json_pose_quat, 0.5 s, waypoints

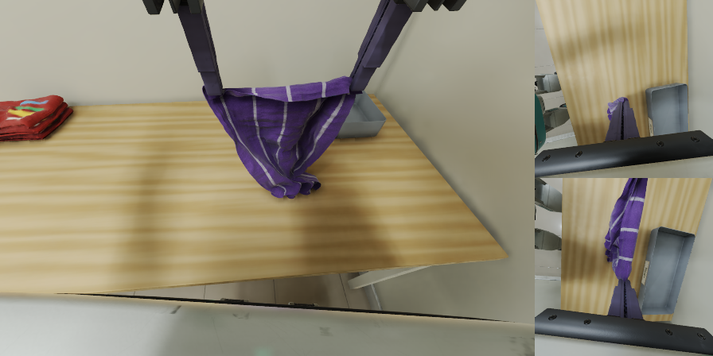R 469 -133 291, 21 2 -98, 97 12 21, 2. L 439 107 292, 20 2 -98, 97 12 20, 1. Base. Head 3 53. Camera 144 4 435, 60 3 -80, 5 -100 0
{"right": {"position": [0.469, -0.133, 0.291], "rotation": [0.070, 0.657, 0.746, 0.077], "gripper": 0.002}, "left": {"position": [0.439, 0.107, 0.292], "rotation": [0.069, 0.659, 0.745, 0.077], "gripper": 0.001}, "base": [0.000, 0.000, 0.000], "head": [0.052, 0.921]}

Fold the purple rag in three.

{"right": {"position": [0.485, -0.131, 0.329], "rotation": [0.115, 0.651, 0.739, 0.128], "gripper": 0.000}, "left": {"position": [0.454, 0.110, 0.330], "rotation": [0.114, 0.653, 0.738, 0.128], "gripper": 0.000}, "head": [0.053, 0.919]}
